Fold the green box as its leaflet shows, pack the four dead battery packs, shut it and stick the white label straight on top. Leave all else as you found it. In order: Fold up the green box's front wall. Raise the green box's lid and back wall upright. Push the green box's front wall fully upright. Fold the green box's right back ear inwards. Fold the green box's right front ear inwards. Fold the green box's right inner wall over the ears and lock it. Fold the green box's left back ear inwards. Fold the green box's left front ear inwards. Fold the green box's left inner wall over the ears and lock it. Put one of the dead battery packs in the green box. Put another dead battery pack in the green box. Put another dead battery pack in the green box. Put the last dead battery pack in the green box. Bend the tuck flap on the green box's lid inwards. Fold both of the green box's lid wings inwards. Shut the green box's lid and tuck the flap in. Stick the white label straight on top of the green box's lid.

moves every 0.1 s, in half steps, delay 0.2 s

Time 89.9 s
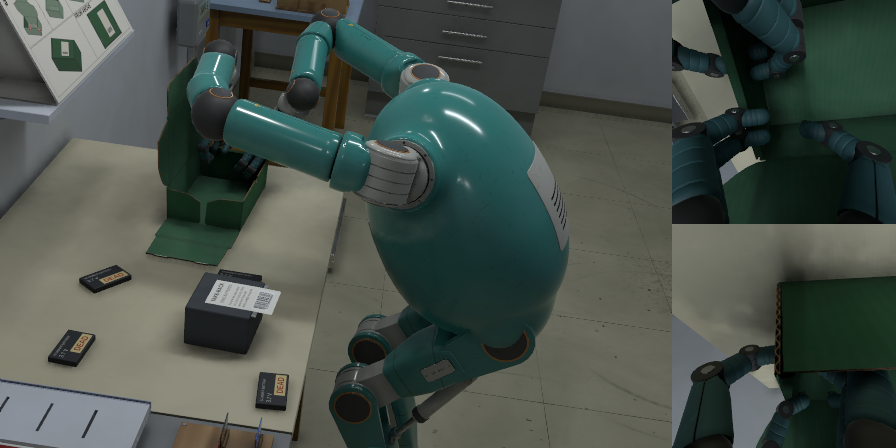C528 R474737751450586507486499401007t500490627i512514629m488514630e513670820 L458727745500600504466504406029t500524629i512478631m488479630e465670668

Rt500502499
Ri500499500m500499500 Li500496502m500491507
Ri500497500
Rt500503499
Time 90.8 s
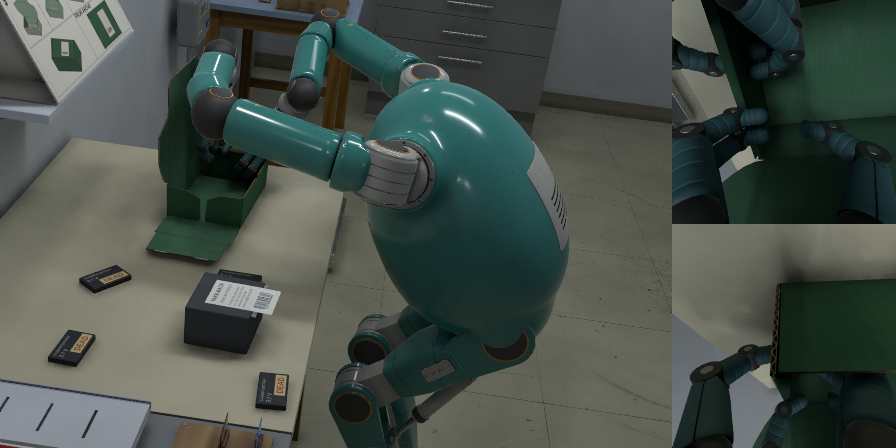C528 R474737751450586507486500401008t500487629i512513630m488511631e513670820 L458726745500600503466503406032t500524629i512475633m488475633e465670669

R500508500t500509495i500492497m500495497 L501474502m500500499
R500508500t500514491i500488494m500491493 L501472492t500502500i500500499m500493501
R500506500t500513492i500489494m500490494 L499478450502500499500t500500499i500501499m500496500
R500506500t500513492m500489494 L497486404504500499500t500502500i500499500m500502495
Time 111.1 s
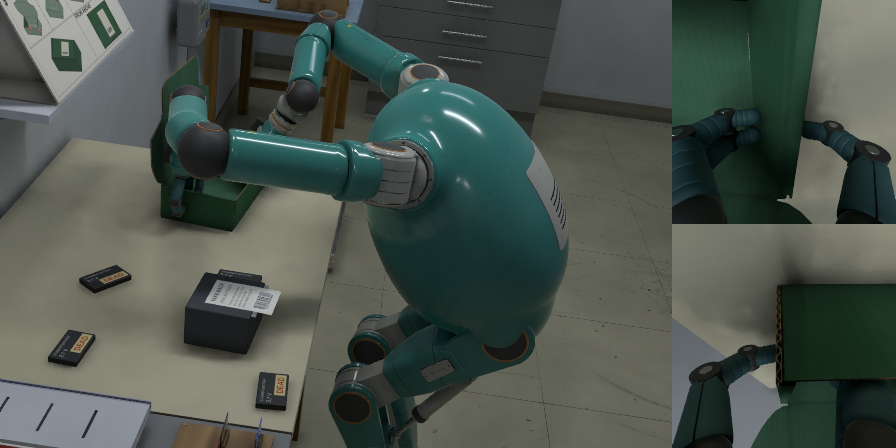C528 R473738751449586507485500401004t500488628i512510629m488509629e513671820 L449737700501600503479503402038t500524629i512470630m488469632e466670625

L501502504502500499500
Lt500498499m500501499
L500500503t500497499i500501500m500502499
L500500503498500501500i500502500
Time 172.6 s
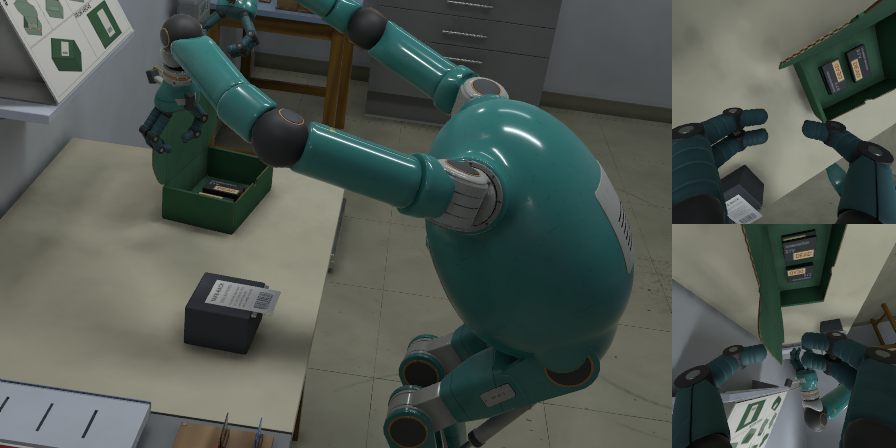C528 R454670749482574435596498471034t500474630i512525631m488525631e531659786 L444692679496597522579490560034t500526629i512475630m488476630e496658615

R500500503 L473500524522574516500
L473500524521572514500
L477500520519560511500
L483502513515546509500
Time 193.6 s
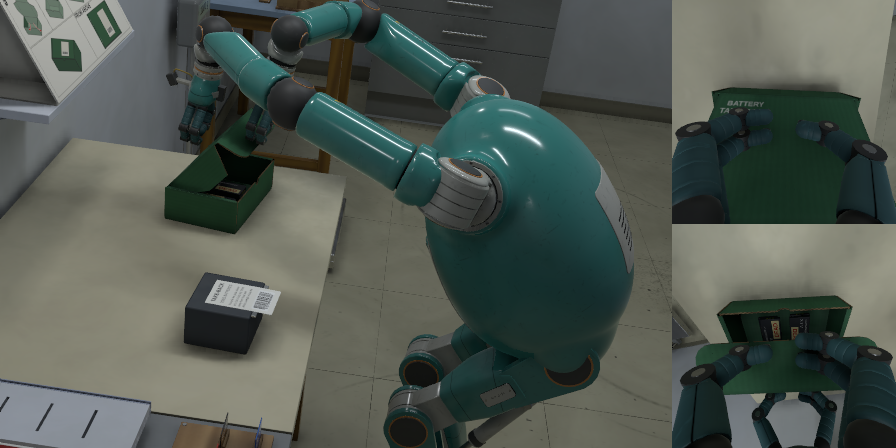C528 R484702718483598504476500403022t500480629i512519630m488519631e531652781 L451710726490599504525499597022t500520630i512481631m488481631e500659661

hold
hold
hold
hold
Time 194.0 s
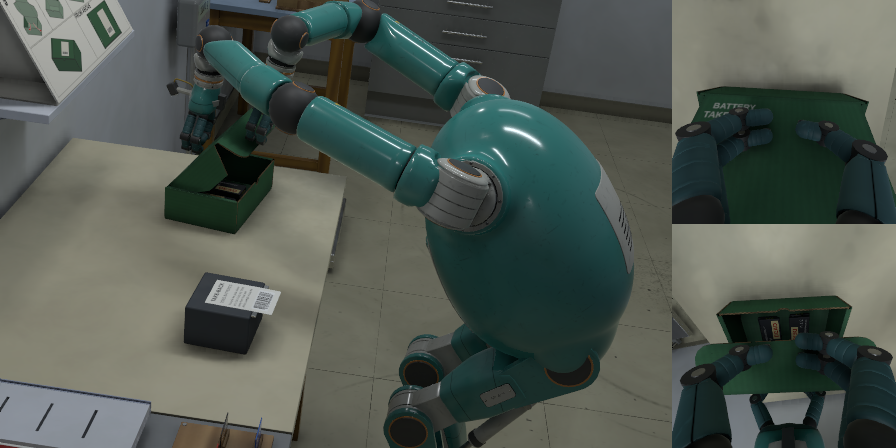C528 R484702718483598504476500403022t500480629i512519630m488519631e531652781 L451714727490599502525500597022t500520630i512481631m488481631e500662665

hold
Rm500501500
L497500500
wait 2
Rm500500501
hold
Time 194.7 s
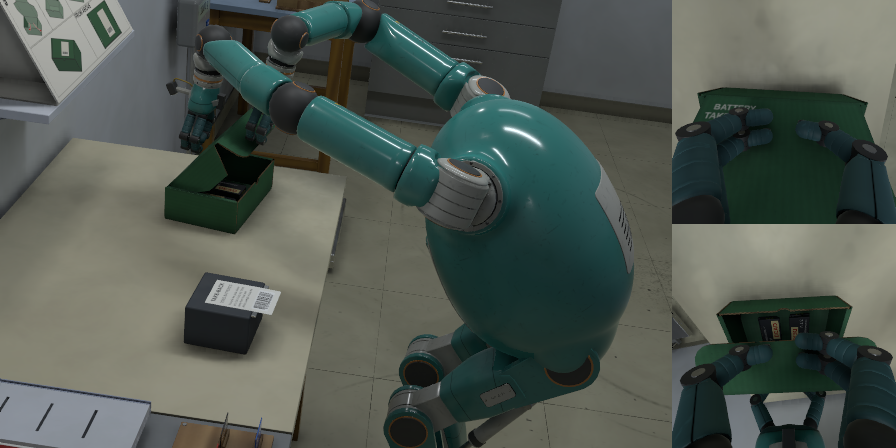C528 R484702718483598504476500403022t500480629i512519630m488520630e531652781 L451714727490599502525500597022t500520630i512481631m488481631e500662666

R502508499501500504500 L500506500
R502522499503500513500 L502518499
R500534500504500515500 L500522497
R498536501503500508500 L499520498
R497534502 L500522500
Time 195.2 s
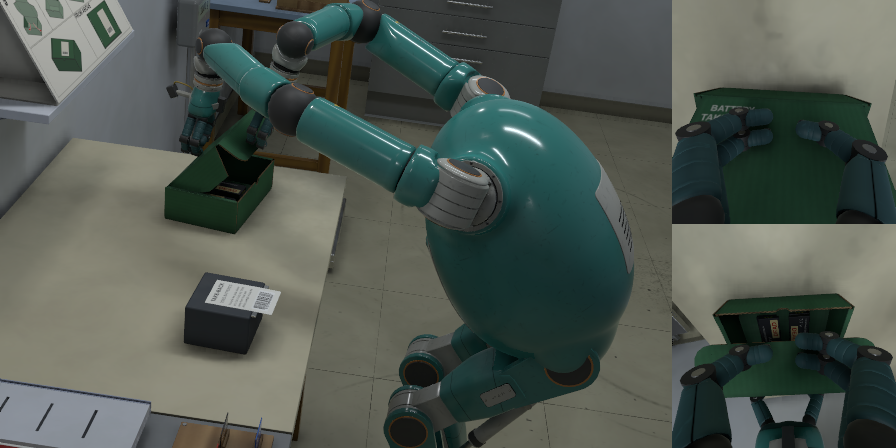C528 R484706718476597506476500403022t500480629i512519630m488519630e531653782 L451717727490599503525500597022t500520630i512481631m488482630e500663664

R496534501 L501520502m500498502
R496536501e497512502 L501518502m500497503
R497538502e498512504 L502518503m500496504
R497538502e497514502 L504516502
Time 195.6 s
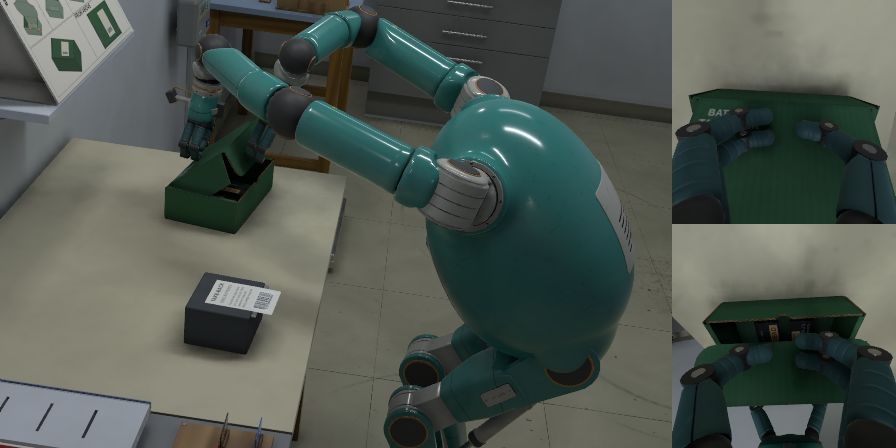C528 R484713718475597506476500403022t500480629i512519630m488519630e530656782 L451719727490599502525500597021t500520630i512481631m488483628e499664664

R497538502 L504514499m500495504
R498532501 L504512499m500495504
R500526500 L504514499
R500518500 L506514498m500495505
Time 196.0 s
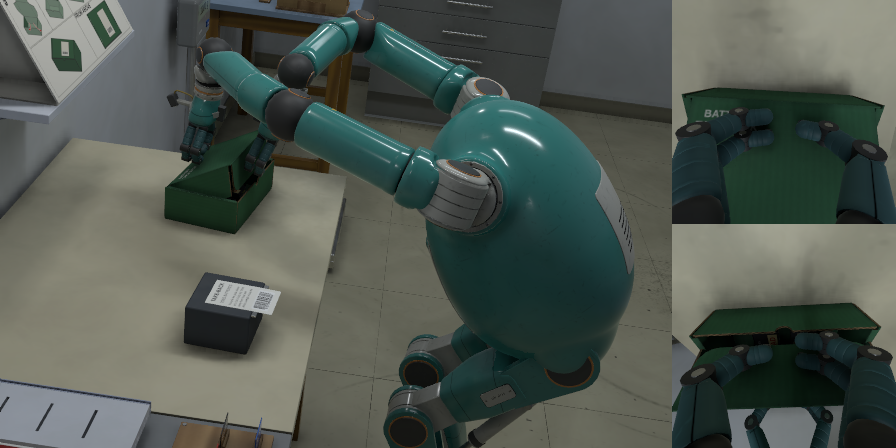C528 R484721718475597506476500403022t500480629i512519630m488519630e530659783 L451721727490599502525500597022t500520630i512481631m488483629e499665664

R503510500 L508516497
R504502499m500501501 L509516498m500494505
R506498498m500501501 L510518500
R518488504498506497500 L510520500m500493505
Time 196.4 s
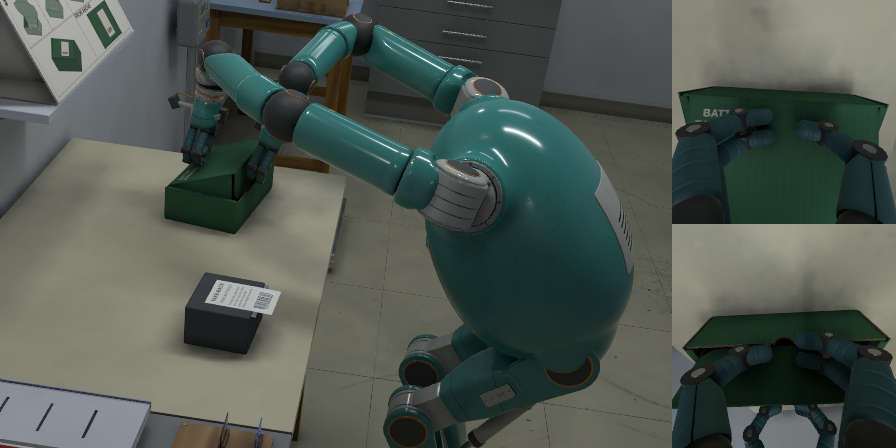C528 R485724718475597506476500403022t500480629i512519630m488519631e529661783 L452722726489599503524500597021t500520630i512481631m488483629e498665662

R535470516494512489500 L509522498m500492505
R539462538492526483500m500499499 L506522498
R530466562491542482500 L503518498
R519470581489550483500e544488554 L503518498
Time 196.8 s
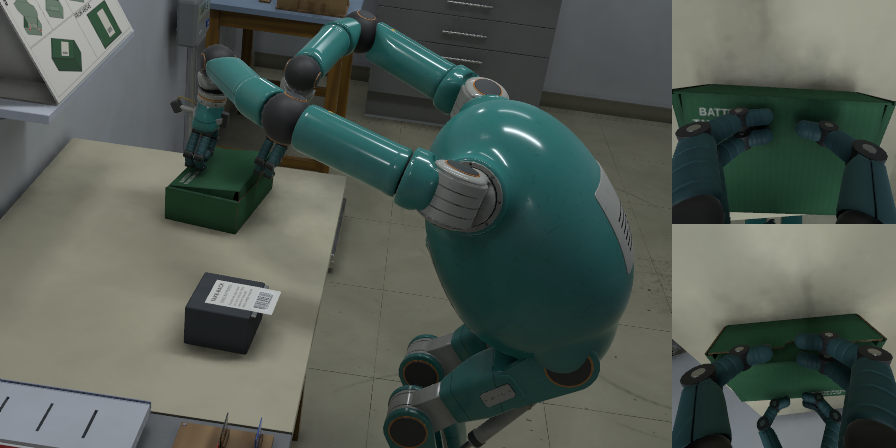C528 R491720720481598505469499405022t500480629i512519630m488520632e531659785 L453724727490599502525500597022t500520630i512481631m488482631e498666661

R516474589489554483500e550492558 L503516498
R514476583491548485500e546496550 L503514498
R511482570493540488500e539496538
R507488545495526491500 L502502499
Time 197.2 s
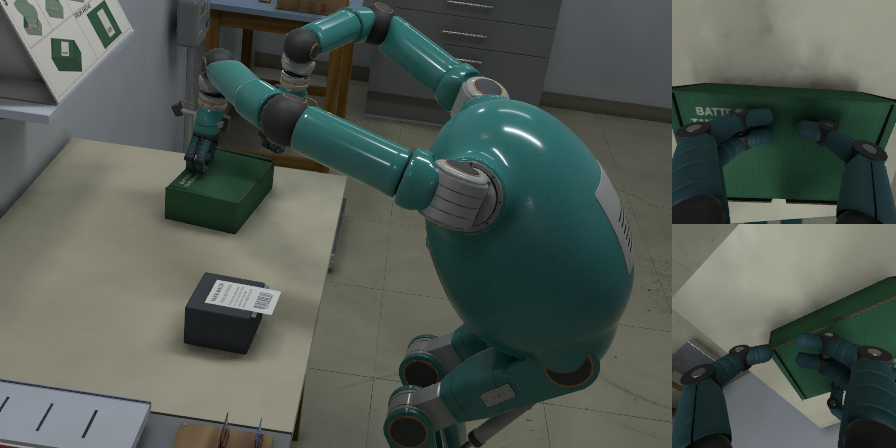C528 R496714738495600502436498423022t500480629i512519630m488519631e540657797 L454726726490599502525500597022t500520630i512481631m488481630e497666660

R502494519499512496500 L502484499
L499458488m500494504
L498432471m500500499
R500500500 L501440469m500504497
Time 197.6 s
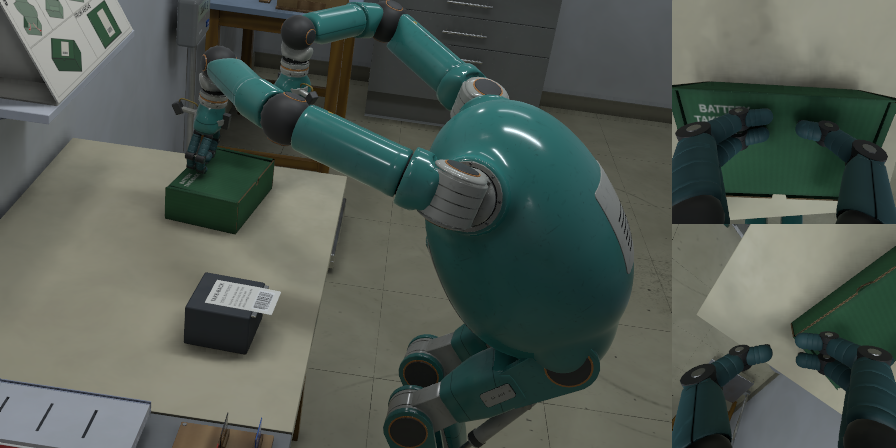C528 R497711746500600500424500435022t500480629i512519630m488519631e546657803 L454723726490599502525500597025t500520630i512481631m488476634e497666660

L501470482m500505497
Lm500504498
hold
hold
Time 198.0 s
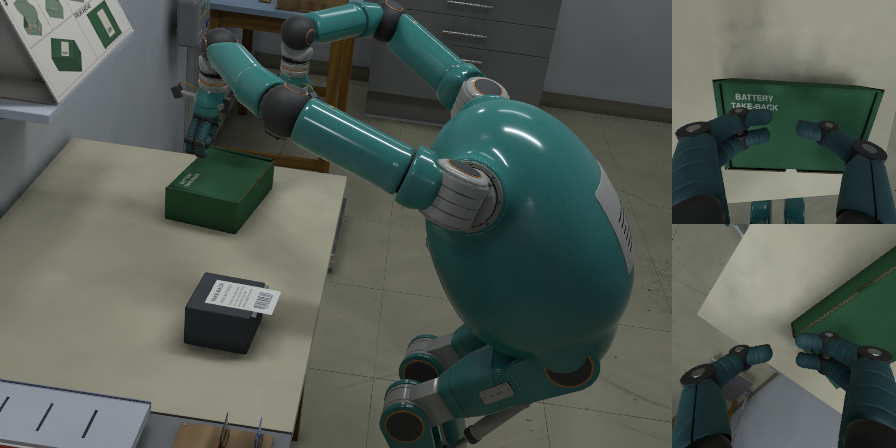C528 R497711746500600500424500435022t500480629i512519630m488519631e546657803 L454713721490599503525500597023t500520630i512481631m488480631e497660655

B500498502
B498493509
B496486519
B494479529
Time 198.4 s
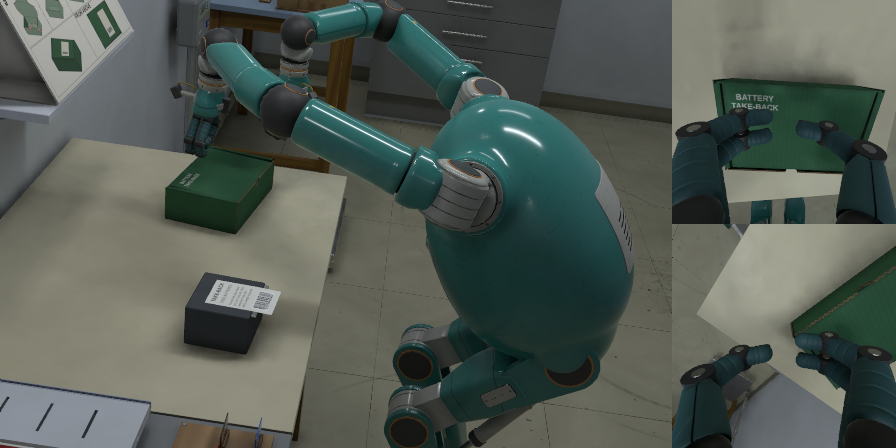C528 R497711746500600500425500434022t500480629i512519630m488519631e546657803 L454714721490599503524500597023t500520630i512481631m488481631e497660655

B492473536
B491469541
B490467543
B491467543
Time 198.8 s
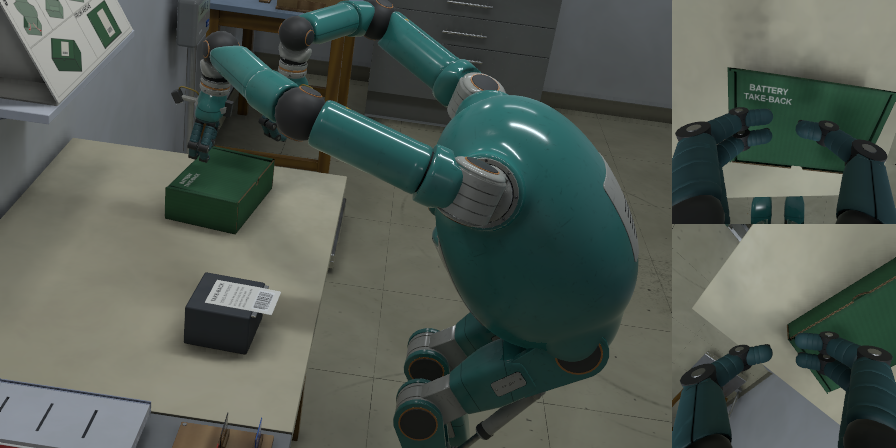C528 R496711744500600500431500427022t500480629i512519630m488519631e541657805 L456714715490599502515500599023t500520630i512481631m488481631e504660653

B491470540
B492474535
L499500498 B494479529
B496485520
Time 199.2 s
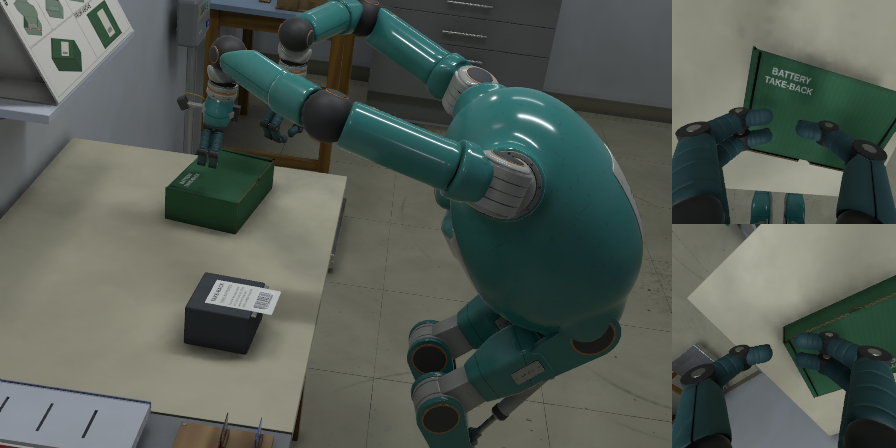C528 R496712742500600500441500419022t500480629i512519630m488519631e532657808 L460714708490599500502500600023t500520630i512481631m488481631e515660653

B498492510
hold
hold
hold
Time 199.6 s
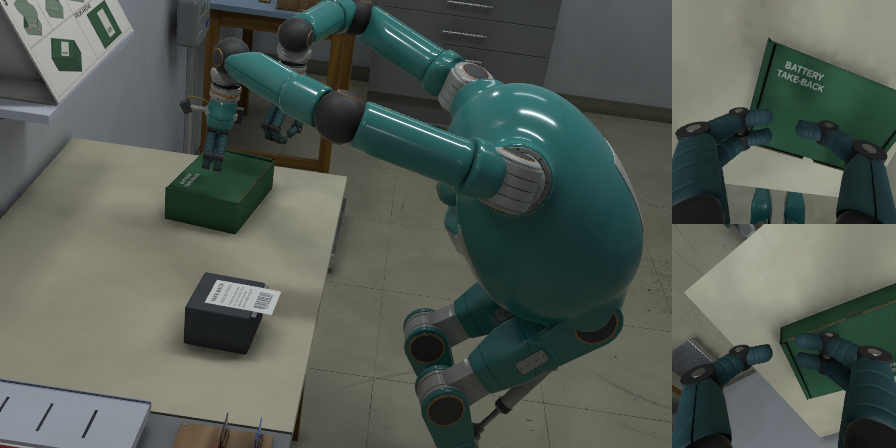C528 R496711741500600500445500416022t500480629i512519630m488519631e528657809 L461713706490599500497500600023t500520630i512481631m488481631e521660654

hold
hold
hold
R498500501500506500500 L501500494498504501500t500501500i500499500m500499500
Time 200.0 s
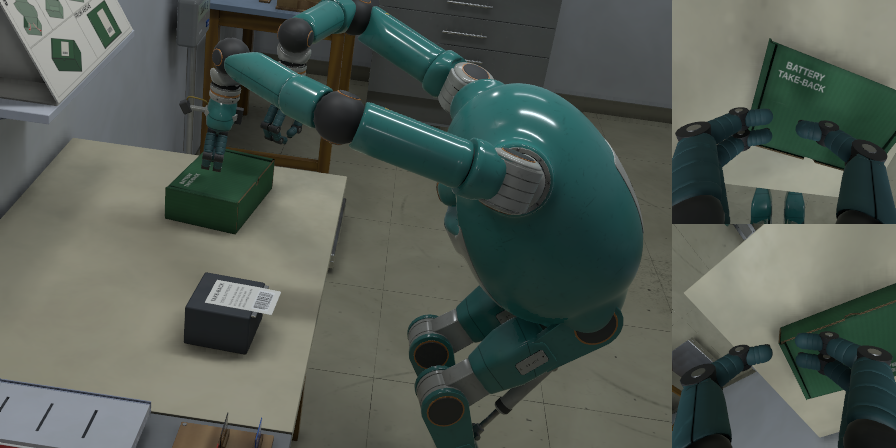C528 R496711741500600500445500416022t500480629i512519630m488519631e528657809 L461713706490599500497500600023t500520630i512481631m488481631e521660654

R493500510500530500500 L514498469491528505500t500505500i500495500m500495500
R486498521500558500500 L525496440480554507500
R484496525500570500500 L529496427476566508500
R484498525498572501500 L529498427476568508500
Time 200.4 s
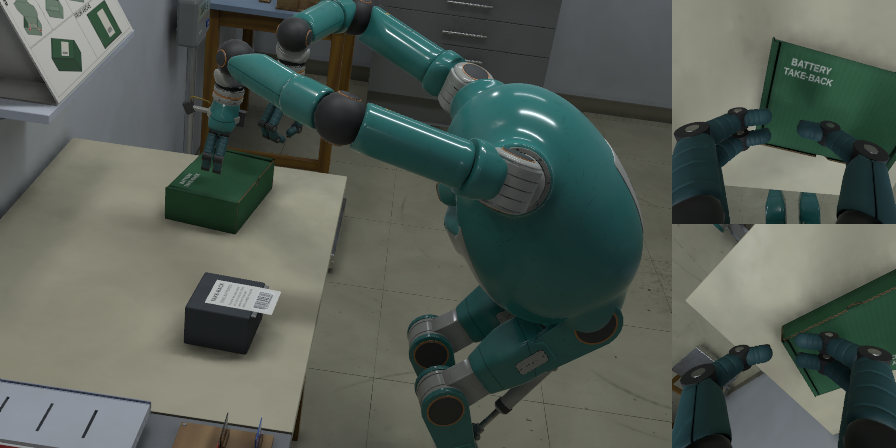C528 R495711743500600500433500426022t500480629i512519630m488519631e528657810 L463713701487599496512505599027t500523630i512479631m488479631e521659650

R483498523497572500500e511492511 L531498426476568508500
R481498525499572498500e510492510 L531496426476568508500
R484498525500572500500e509492508 L531496426476568508500
R484500525500572500500 L531498426476566508500
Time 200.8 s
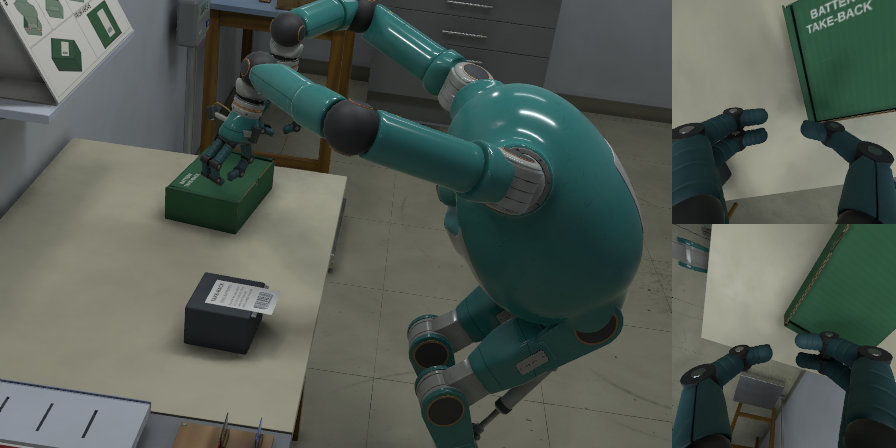C528 R491711749500600500402500479022t500480629i512519630m488519631e530656813 L470712682473596488563527573033t500526630i512476631m488476631e527654627

R482498526500574500500 L531498426476566508500
R482498526500572500500t500504500i500496500m500495500 L531498426478566507500
R482498526500572500500t500505500i500495500 L531498423476568508500
R482498526500572500500t500502500i500498500m500498500e508492507 L531500423476564508500e572502417
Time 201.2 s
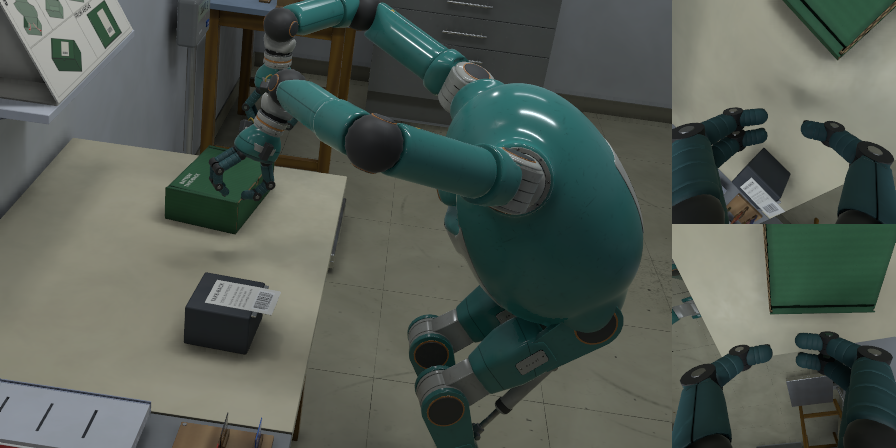C528 R487711754500600500404500528022t500480629i512519630m488519631e532655814 L476711668461591488585540533033t500526630i512476631m488476631e534653612

R482498526500572500500t500503499i500498499m500497499e509490505 L535506418483548511500e582506417
R481496527498572501500t500501500i500499500m500499500 L538514412491528515500
R481498527500572500500t500501499i500497499m500497499 L544524406497512515500
R482498529500574500500t500504498i500494498m500494498 L547528401501504517500
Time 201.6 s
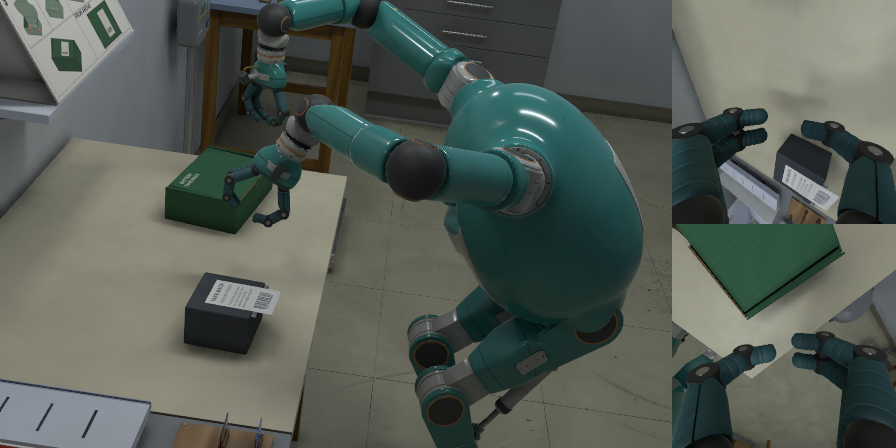C528 R483710760500600500438500578013t500484629i512515630m488515631e534654816 L484713647448585493585551489033t500526630i512476631m488476631e555655589

R481498527500572500500t500501500i500499500m500499500 L549528399503500518500
R481496527500570500500t500500501i500501501e504496502 L549528399503500518500
R486498524500560500500m500503501e506490501 L549530399503500518500
R488498517500546500500 L547530401503500518500
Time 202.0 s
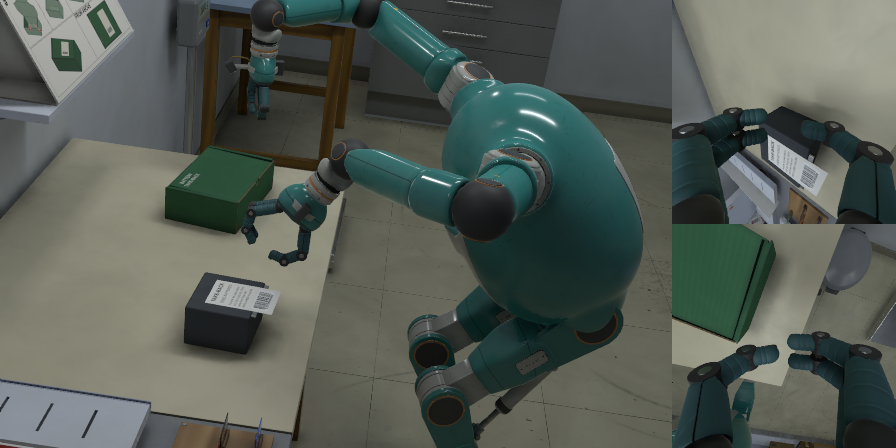C528 R479710766500600500482500598008t500486628i512512629m488512630e534654817 L493718628438578495578561488033t500526630i512476631m488476631e575660577

R493500510500526500500 L549530399503500518500e634514497
L545528405503498518500e622512507
L531518436501498512500
L515508471499500506500
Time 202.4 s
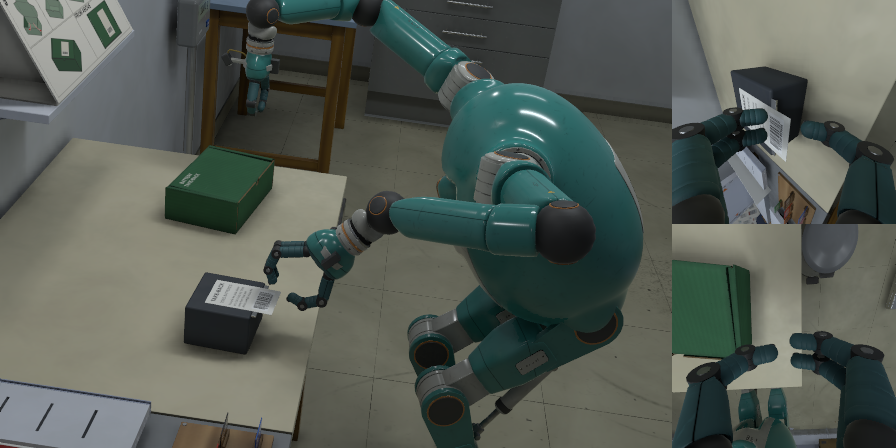C528 R477709769500600500511500599011t500485629i512514630m488514630e535653817 L504725604427568497568573490033t500526630i512476631m488476631e612665574

L503502490
hold
hold
hold
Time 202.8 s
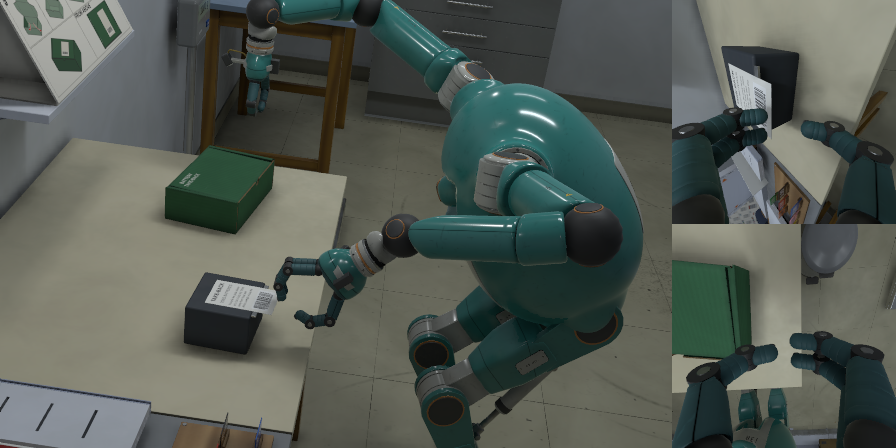C528 R477709769500600500510500599011t500485629i512514630m488514630e535653817 L506726600425566497566575490033t500526630i512476631m488476631e617665575

hold
hold
R502498499
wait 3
L483500501
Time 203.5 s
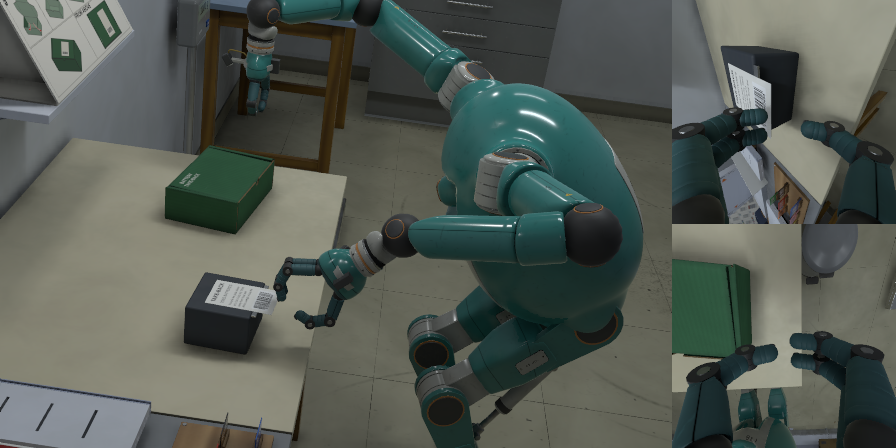C528 R477709769500600500510500599011t500485629i512514630m488514630e535653817 L506726600425566497566574490033t500526630i512476631m488476631e616665575

L466500501t500496500i500504500m500504500
L460500503t500496499i500503499m500503499
L465498504t500496500i500503500m500504500
L474496502t500496500i500505500m500505500
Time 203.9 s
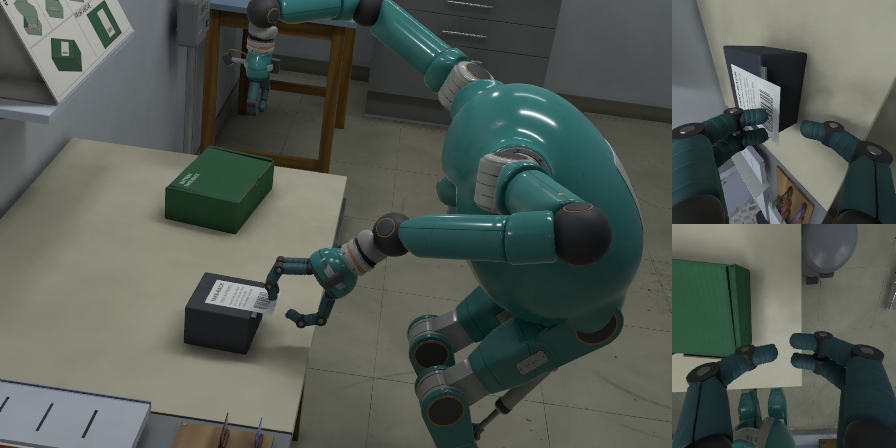C528 R477709769500600500510500599011t500485629i512514630m488514630e535653817 L501726600425566497566574490030t500524630i512478631m488477631e612664574

L482498503m500505500
L491498502i500505500m500505500
Lt500497500i500505500m500505500
Lt500497500i500505500m500505500
